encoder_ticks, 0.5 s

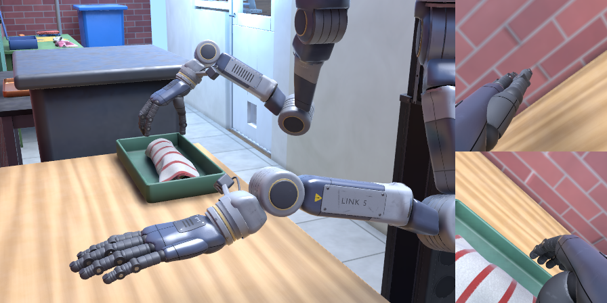R joints 92 31 -57 107 50 -82 -25, 424 -409 914, 11 1 -99, 99 12 11, 86, tips 15 -4 124, 21 97 125, 4 98 125, -13 98 122, -28 98 106. L joints 54 26 -62 89 9 -38 15, 621 249 874, 47 0 -88, -88 0 -47, 30, tips 56 -104 74, 27 -143 97, 4 -153 102, -18 -145 97, -40 -123 85. Torso joints 581. Base. Camera 724 870 1287, -33 -89 -31, -94 35 0
3099,2398,1399,3268,2615,1110,1764,86,15,-4,124,21,97,125,4,98,125,-13,98,122,-28,98,106,2667,2342,1347,3066,2153,1619,2222,30,56,-104,74,27,-143,97,4,-153,102,-18,-145,97,-40,-123,85,581,0,0,2048

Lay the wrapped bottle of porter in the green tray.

3063,2465,1440,3290,2654,1064,1826,87,15,-4,125,21,98,125,4,98,126,-13,98,122,-28,98,106,2667,2343,1347,3067,2153,1618,2222,30,56,-104,74,27,-143,97,5,-153,102,-18,-144,98,-40,-123,85,581,0,0,2048
